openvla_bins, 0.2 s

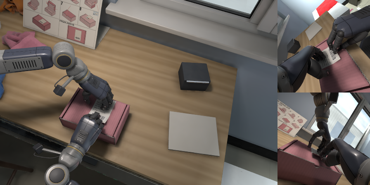R -161 97 789, 20 -20 96, 38 -89 -26, 0, tips 13 38 124, 23 48 125, 6 50 125, -10 43 56, -22 42 51. L -163 44 831, -18 54 82, -95 -30 -2, 43, tips 15 -16 124, 21 -74 125, 4 -75 124, -12 -78 121, -27 -80 109. Base. Camera 807, 8 -57 -82

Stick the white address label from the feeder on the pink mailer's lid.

129 126 128 104 121 131 1 128 126 128 129 130 128 128 131 127 128 128 128 128 128 128 128 128 128 128 128 128 137 128 128 128 128 127 128 128 128 128 128 128 128 128 128 128 128 128 128
